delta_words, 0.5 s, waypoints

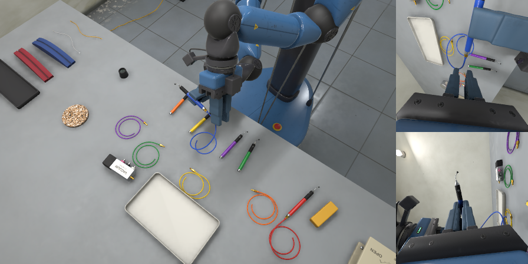R -23 583 419, -73 -24 -64, -18 97 -16, 9. L 39 567 345, 0 87 -49, 72 34 61, 16. Camera 1518, -2 88 48, 100 3 0

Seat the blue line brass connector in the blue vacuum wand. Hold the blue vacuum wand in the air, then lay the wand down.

R left 33 up 42 away 20 tipright 23 close 8 L right 29 up 3 near 42 tipaway 1 cw 7 tipright 3
